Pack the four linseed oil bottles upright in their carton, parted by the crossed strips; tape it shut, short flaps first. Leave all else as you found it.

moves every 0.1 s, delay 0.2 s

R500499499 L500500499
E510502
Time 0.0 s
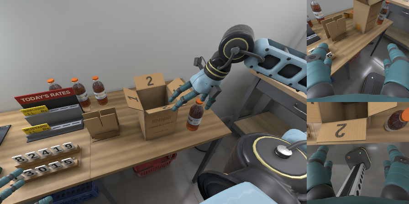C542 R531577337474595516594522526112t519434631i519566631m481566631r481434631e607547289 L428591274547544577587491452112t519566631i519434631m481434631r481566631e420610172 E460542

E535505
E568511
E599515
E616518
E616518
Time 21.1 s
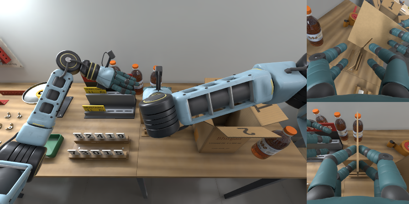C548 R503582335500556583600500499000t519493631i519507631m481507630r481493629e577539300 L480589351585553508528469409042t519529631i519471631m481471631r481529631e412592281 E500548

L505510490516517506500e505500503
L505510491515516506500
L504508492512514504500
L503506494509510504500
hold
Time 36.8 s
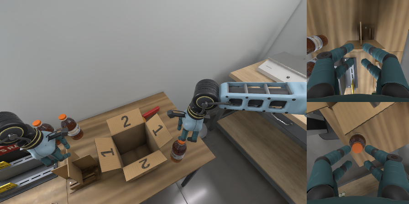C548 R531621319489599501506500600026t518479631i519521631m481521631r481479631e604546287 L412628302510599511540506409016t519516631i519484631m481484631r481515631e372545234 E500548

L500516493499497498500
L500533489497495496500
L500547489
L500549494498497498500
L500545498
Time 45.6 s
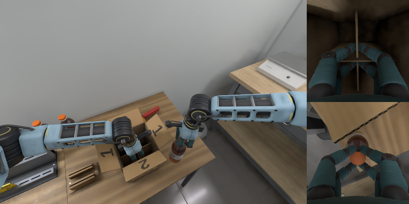C548 R530634318490600500505500600003t520491629i519510630m481508630r481491630e601552288 L480653313512599508543502410000t519506631i519492631m481493631r481507630e403580284 E500548

R503438499500515500500e509473490 L500500499t500505500i500495500m500495500r500505500
R504433499500518500500e509475489 L500496499t500509500i500492500m500492500r500509500
R505432499500520500500e507475489 L500489499i500494500r500506500
R505432498500520500500e504475490 L499479499i500497500m500496500
R504432498500520500500e503474490 L499469499t500501500
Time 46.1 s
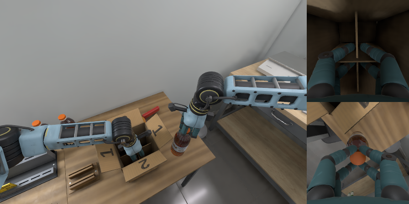C548 R531611318490599503523500597003t520491629i519510630m481508630r481491630e604543285 L481652313513599507543501410012t519513631i519485631m481486631r481514631e403580284 E500548

R503432498499520500500e500475492 L499455498
R501433498499520500500e497475494 L500444498
R493435497499520500500e490473499 L499436499
R483439495500521500500e482471504 L497435500
R469451492500521500500e472471511 L491440502499497501500
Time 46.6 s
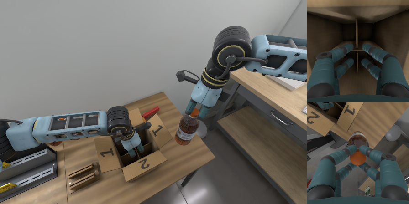C548 R532581318491599506553500585003t520491629i519510630m481508630r481491630e605530280 L480633313513599508543501410016t519516631i519484631m481484631r481516631e400573286 E500548

R456465489500520499500e465473515 L481450505499494501500t500501500r500501501
R445480486500520500500e456475519 L467465511499489501500
R438490485500520500500e451477519 L454479516499485500500t500501500i500499500m500499500r500502500
R435496483500520500500e446479518 L444490520499482500500t500501500r500501500
R436499484501519500500e444482515 L438496522500480500500t500501500m500498500r500501500
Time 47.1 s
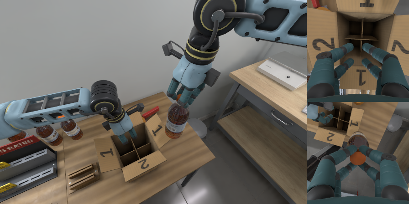C548 R517567315494600507574500568003t520491629i519510630m481508630r481491630e594521285 L473615316512599508550501414017t519517631i519484631m481484631r481517631e396565285 E500548

R445505485501517501500e451488511 L437498522500479501500i500499500m500499500
R458512488501513501500e461495508 L437498523500479501500t500501500i500499500m500499500r500501500
R476517492500508501500e476501506 L439498523499479501500i500499500
R491518496500504501500 L439498523499479501500t500501500i500499500m500499500r500502500
R500512499 L439498523499479501500t500501500i500499500
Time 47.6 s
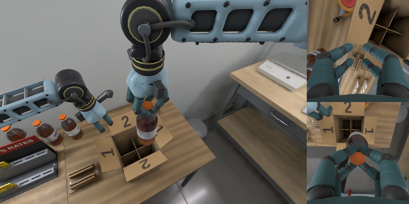C548 R494569309496600509588499547003t520491629i519510630m481508630r481491630e574514291 L448613326510599510573500432020t519518631i519482631m481482631r481518631e385561273 E500548

R502505499 L439498523499479501500t500501500i500498500m500498500
L438498523500479501500t500501500i500499500
L438498522500479501500t500501500i500499500r500501500
L437499522500479501500t500501500i500499500
L438499523500479502500t500501500m500499500r500501500
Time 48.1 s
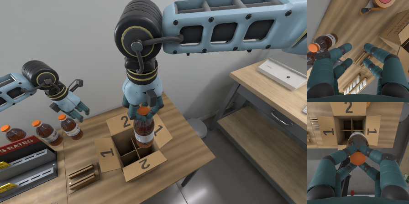C548 R492573309496600509589500545003t520491629i519510630m481508630r481491630e570514292 L418612337506599511592499460023t519519631i519481631m481480631r481519631e379558263 E500548

L439498524500479502500t500501500i500499500r500501500
L442500523500480502500
L453508518500484501500e505500510
L466518512500488501500
L481522506
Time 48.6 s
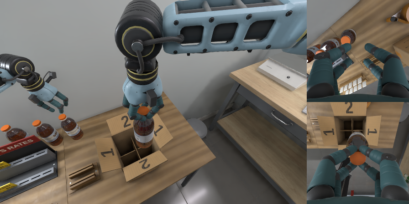C548 R493573309496600509589500545003t520491629i519510630m481508630r481491630e571515292 L395612346502599511599499487025t519521631i519479631m481479632r481521631e379558264 E500548

L493521502
L499514500
hold
hold
hold
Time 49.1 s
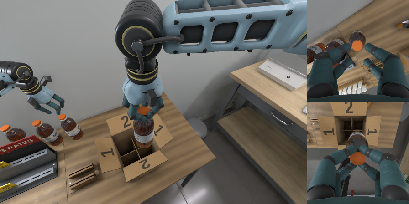C548 R493573309496600509589500545003t520491629i519510630m481508630r481491630e571514292 L387620349501599511600500494025t519521631i519479631m481479632r481521631e381559266 E500548

hold
hold
hold
L502499498
R503498498 L503498498
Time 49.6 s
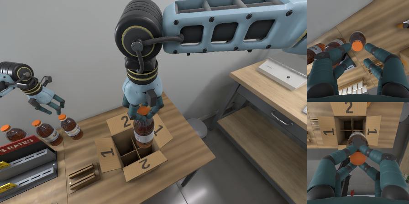C548 R493573309496600509589500545003t520491629i519510630m481508630r481491630e571514292 L387620349500599511600500494025t519521631i519479631m481479632r481521631e381559266 E500548

L503498498
hold
hold
hold
R502502498 L501504499
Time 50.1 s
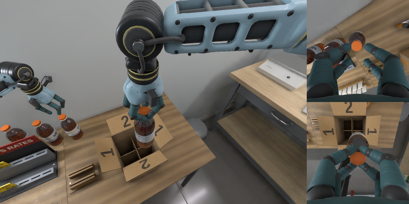C548 R493573309496600509589500545003t520491629i519510630m481508630r481491630e571515292 L388620349500599511600500494025t519521631i519479631m481479632r481521631e381559266 E500548

R502507498499500500500t499514493i500476486m500476485r500525485 L501510499
R503515498498500499500t499516492i500474485m500474484r500526484 L500520499
R503522498497500499500i500474484r500527483 L499528500499500500500t500499500i500501500m500501500r500499500
R502529499498500499500m500475484 L499531500
R502534499 L500528500i500502499m500503499r500498499
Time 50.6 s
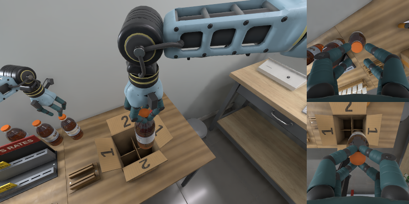C548 R493577309496600508589500545001t520492629i519509629m481507629r481492630e571516292 L388625349501599511600500494025t519521631i519479631m481479632r481521631e381560267 E500548

R501541499 L501521499i500501500m500501500r500499500
R502546498500500500500 L501513498t500495500i500505500m500506500r500495500
R502545497e493516509 L501506497
R502541497e493515508 L501502498t500495500i500505500m500506500r500495500
R501542498e491516508 Lt500495500i500505500m500506500r500495500
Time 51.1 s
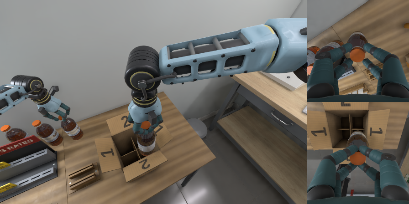C548 R494596309498600506589500545000t520492629i519509629m481507629r481492630e569523297 L387635349501600510600500494017t519516631i519483631m481484631r481517631e383564268 E500548

R501547499e490521509 Lt500495500i500505500m500501500r500495500
R501553499e489524509 Lt500495500i500502500r500495500
R501556498e487526509 Lt500493497i500511495m500513494r500489495
R502553498e487527508 Lt500488494i500521490m500524489r500480490
R502548498e488524506 Lt500488493i500523488m500525487r500479488
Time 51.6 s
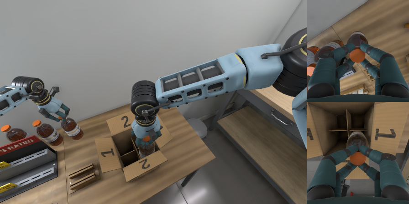C548 R493615309498600506589499546000t520493629i519509629m481507629r481492630e566530300 L387636349501600510600500494009t519511632i519486632m481486632r481512632e383564269 E500548

R502537498 Li500520489m500522488
R501527498 Li500518490m500520490r500481490
R501516499 Lt499490495i500519490m500520490r500480490
R501511498t499514492i500475485r500526483 L501496498
R502506499t499508495i500482490m500484490r500518489 L501492498
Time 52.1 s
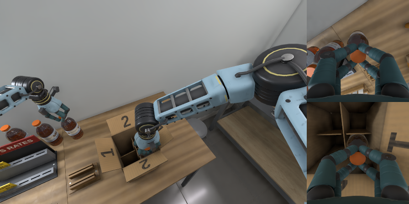C548 R494634309498600506589500546000t520493629i519509629m481507629r481492630e561540302 L387635349501600510600500494000t520507629i519491630m481491630r481510630e383564268 E500548

Rt499497500i500497498m500500498r500502497 L501485498
Rt499490502i500508501m500511502r500491501 L502472499501499500500t499489495i500520490m500521489r500478489
Rt499490503i500511502m500513502r500490502 L502459499501497500500t499490495i500518490m500520489r500479489
Rt499491502i500511502m500513502r500490502 L504445499500495500500t498488494i500521488m500522487r500476487
R502500498i500509502m500508502 L506438497500494500500t498486493i500523486m500525485r500473485
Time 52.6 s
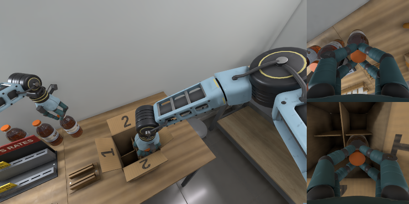C548 R494635309497600506589500546014t519484630i519514630m481514630r481486630e562541302 L387628349501599510600500495000t520507629i519492629m481492630r481511630e382562267 E500548

R502495498t499499500i500502500r500498500 L514436493500493500500t498484492i500526484m500527483r500471482
R502488498i500499500 L523439489500492500500
R502476498r500501500 L533444485500491500500m500527482r500471482
R502464499t500501500 L540447483499491500500
R503451500m500499499 L545449482499492500500
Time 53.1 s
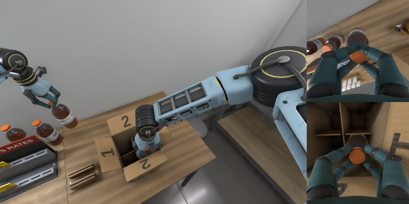C548 R494633309498600506589500545024t518480631i519520631m481520632r481480631e562540302 L392606347500599511600500505000t520505628i519494629m481493630r481510630e381556266 E500548

R507444504502501500500t500504500i500496500m500495499r500504500 L546450481499492500500
R517446512504502501500t500505499i500492498m500490497r500508498 L546451481500492500500e504487511
R529453521507503503500t500504500i500496500m500495500r500504500 L546451480500492500500e507486512
R541462528509504504500t500503499i500496499m500496499r500505499 L547451480500492500500e510485517
R549469531511504504500t500510497i500486495m500487495r500514495 L548452480499492500500e512484519
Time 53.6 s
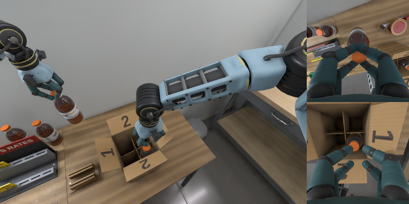C548 R497613312496600509590499544014t518484631i519515630m481515630r481485630e568531299 L410586340498599511599500517000t521502627i519494629m481494629r481510630e381552267 E500548

R555474530511504504500t500503499i500495498m500495498r500505498 L550457480499492500500e513481519
R558477528512505504500t500508497i500488495m500487495r500512495 L552464479499492499500e513477517
R561478524512505504500t500495502i500507503m500506503r500493503 L555475477500492499500e514474515
R562478520512505504500 L558483475500491499500e516475516
R563478515512505504500m500507503 L561491473499491500500e519473517
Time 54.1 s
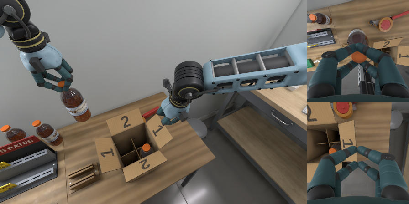C548 R520600326490596527593499538000t518491629i519506628m481507628r481493628e595525287 L431568332497599510596500529000t521501627i519494629m481494629r481510630e385543274 E500548

R564478512512505504500 L563495473499491500500e523475520
R565478509512505504500i500502501 L564498473499492500500
R565476506512505504500 L563499473500492499500
R564475502512505504500 L555505476500493499500
R560474499511505504500 L544512481500494499500
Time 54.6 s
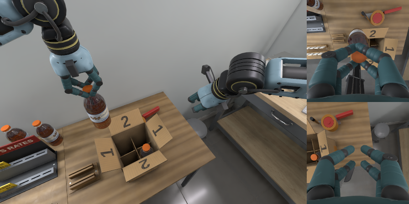C548 R544591332486590542595499532011t518486631i519513631m481514631r481487631e613529271 L454566323495599510592501540000t521501627i519494629m481494629r481510630e392534280 E500548

R549478498509504503500 L527517487
R536483498507503502500 L512518493
R520490499 L502512497
hold
R501498499
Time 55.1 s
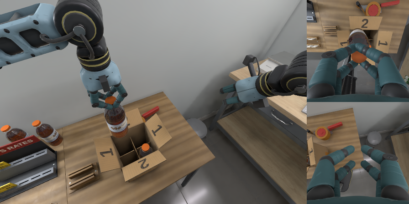C548 R565582333484582555596501526011t518486631i519514631m481514631r481487631e625544248 L468572317495599509589500546000t521501627i519493629m481494629r481510630e399533288 E500548

hold
hold
hold
hold
hold
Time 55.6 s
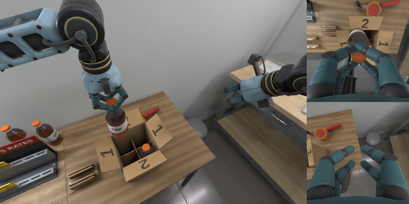C548 R567581333485582555597500526011t518486631i519514631m481514631r481487631e626546246 L468573317495599509589500546000t521501627i519493629m481494629r481510630e400534288 E500548

R497499498 L497499498
hold
hold
hold
hold
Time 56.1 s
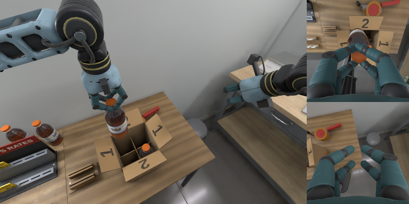C548 R566581333485582555597500526011t518486631i519514631m481514631r481487631e626545246 L468573317495599509589500546000t521501627i519493629m481494629r481510630e399534287 E500548

L499502498500500499500
R499499499 L498506498499500499500
R499499499 L497514497498500498500
L497521497498500497500
L497530497
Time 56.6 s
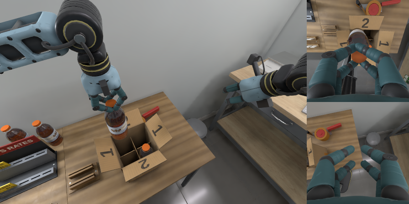C548 R566581333485582555597500526011t518486631i519514631m481514631r481487631e626545246 L467575317496600508589500546000t521501626i519494629m481494629r481510630e398535287 E500548

L498536498
L499542498
L499544498e496517500
L499542498e497515500
L499538498e498513500
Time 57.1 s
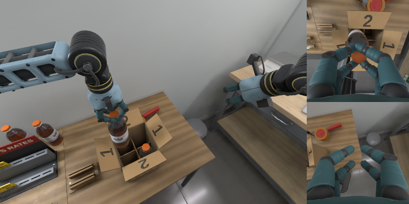C548 R566581333485582556597500526011t518486631i519514631m481514631r481487631e626545246 L467592316498600507589498546000t521501626i519493629m481495629r481510630e396543287 E500548

L499541498e500514501
L500547498
L500553498
L500555498
L499551498
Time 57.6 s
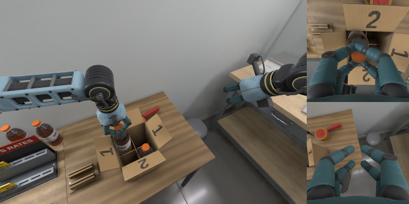C548 R566581333485582556597500526011t518486631i519514631m481514631r481487631e626545246 L467611316498600507589499546000t521501626i519493630m481495629r481510630e396549287 E500548

L499545498
L499534498
L500524498
L500515498
L500510499t498491495m500525484r500470482
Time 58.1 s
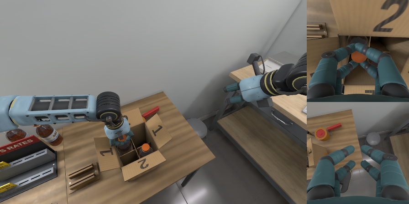C548 R566581333485582555597500526011t518486631i519514631m481514631r481487631e626545246 L467630316498600507589499546000t521500626i519493630m481495629r481510630e397558288 E500548

L499506499t498496498i500518489m500517490r500478488
L499502499t498508503i500502498m500500499r500495497
Lt498517504i500489501m500488501r500507500
Lt498518504i500486502m500486502r500508500
Lt498517504i500486502m500486502r500506500
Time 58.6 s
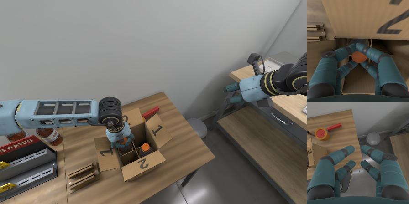C548 R566581333485582555597500526011t518486631i519514631m481514631r481487631e626545246 L467633316498600507589498546000t521506628i519491629m481491630r481515631e398559288 E500548

Lt497513502i500494501m500494501r500501499
Lt497510501i500499500r500497499
L500498498t497505500
L500494498500500499500t498496499i500505499m500505499r500493498
L500488498t499486497i500515495m500515495r500485495
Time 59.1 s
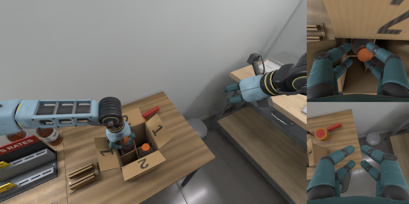C548 R566581333485582555597500526011t518486631i519514631m481514631r481487631e626545246 L467633316498600507589498546029t520525632i519480631m481481631r481521631e398559288 E500548

L500475499t499478493i500524489m500525489r500476489
L499463499t499480492i500523488m500523488r500478489
L497450500t499489496i500512495m500510496r500490496
L491448500500501500500t499495499i500506498m500503499r500495498e491476494
L477456504500503499500t499499500i500502500m500501500r500498500
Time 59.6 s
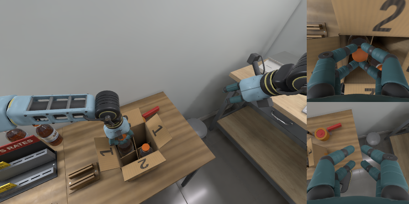C548 R566581333485582555597500526011t518486631i519514631m481514631r481487631e626545246 L467623316499600507589498546006t520513629i519491627m481496626r481508627e396555287 E500548

L461470507500506499500t500501500i500499500m500499500r500501500
L445484510500508498500t500503499i500498499m500498499r500503499
L436492513500509498500t499503499i500497499m500497499r500503499
L431497514501509498500m500497500r500501499
L430499514501509499500t499499499
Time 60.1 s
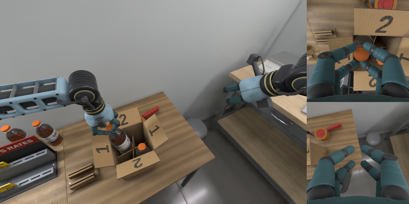C548 R566581333485582556597501526011t518486631i519514631m481514631r481487631e625545246 L450611320502600507592495538014t521519630i519489628m481493626r481512628e384550275 E500548

L431499514502510500500t499497499
L431499514502510500500
L432498513502510501500t499496499r500497499
L431498513501510501500
L431498513502510502500t499496499r500496498
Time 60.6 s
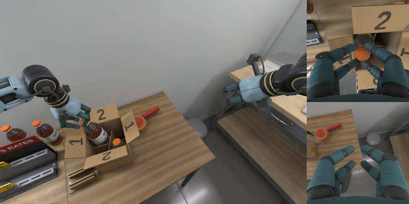C548 R566581333485582555597500526011t518486631i519514631m481514631r481487631e626545246 L425611326505600508596493526017t521520630i519487628m481492626r481514628e377551262 E500548

L431499514502510502500
L432499514502509502500t498496499
L432499513501509502500r500495498
L432498513502509503500
L432499513502510503500r500495498
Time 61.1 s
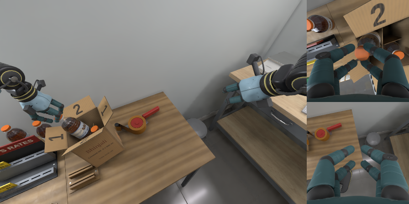C548 R566581333485582556597500526011t518486631i519514631m481514631r481487631e626545246 L393611333505600509599494511015t520518630i519487628m481492626r481514628e374552253 E500548

Re499499501 L433501513502510504500t500501500i500498501m500495501r500501500e503497511
L437504513501509504500t500503501i500495502m500492503r500507502
L448512511501507504500t500504502i500494503m500490504r500509504
L463521508501506504500t500504502i500495502m500492503r500508503
L479525504i500496501r500505502
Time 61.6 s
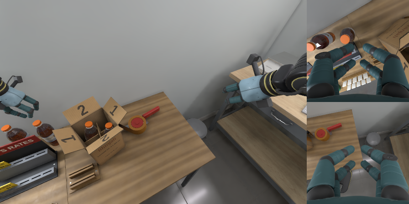C548 R566581333485582556597500526011t518486631i519514631m481514631r481487631e626545246 L368612338503599510600497499017t519517629i519484629m481486628r481514628e375551256 E500548

L492523501m500497501r500503501
L499515499i500498501
hold
hold
Lm500499500
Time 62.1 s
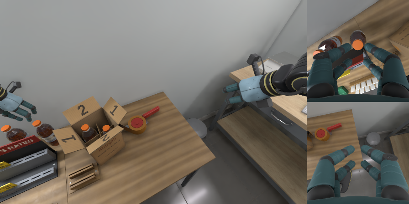C548 R566581333485582556597500526011t518486631i519514631m481514631r481487631e626545246 L360620340500599510600500494025t519521631i519479631m481480631r481520631e377553260 E500548

Lr500501500
hold
hold
L501499499
L502499499
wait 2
L501499499
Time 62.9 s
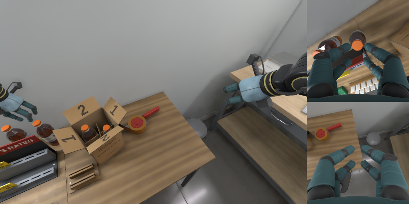C548 R566581333485582556597500526011t518486631i519514631m481514631r481487631e626545246 L361621340500599510600500494026t519521631i519479631m481479631r481521631e377553260 E500548

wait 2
R495503500500498498500t500499500i500501500m500502500r500498500
R489506502500495495500t500496500i500504500m500504500r500496500
R478513506501490491500r500496500
R470518509501486488500t500495500i500506500m500505500r500494500e487474534
R463522510501483487500i500504500m500504500r500496500
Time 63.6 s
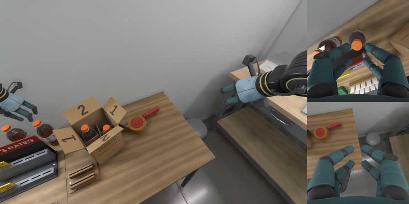C548 R563583334486582555595495531017t518483631i519516631m481517631r481484631e625543250 L361621340500599510600500494026t519521631i519479631m481479631r481521631e377553260 E500548

R461522510501482486500t500497500i500503500r500497500
R460521507501482485500m500502500
R459521503501481485500r500499500
R458520499501481486500
R457519497501481487500e464484540
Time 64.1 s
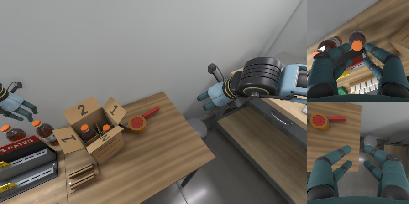C548 R548591338490584553583478551025t518479631i519521631m481521631r481480631e618533264 L361620340500599510600500494026t519521631i519479631m481479631r481521631e377553260 E500548

R457519496501480488500e462486537
R457518496502480488500 L501499499
R458518494502479489500
R458516492502479489500
R459515488502479489500
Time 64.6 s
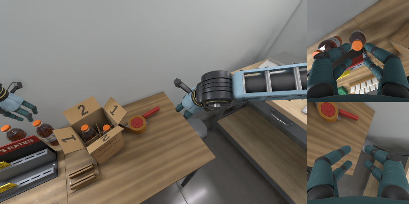C548 R528601337492585552557461573025t518479631i519521631m481521631r481479631e600526284 L361621340500599510600500494026t519521631i519479631m481479631r481521631e377553260 E500548

R459514486502479490500
R459513483502479490500
R458512483502479491500
R458512482503478492500e461500515
R458512483503477493500e462501513
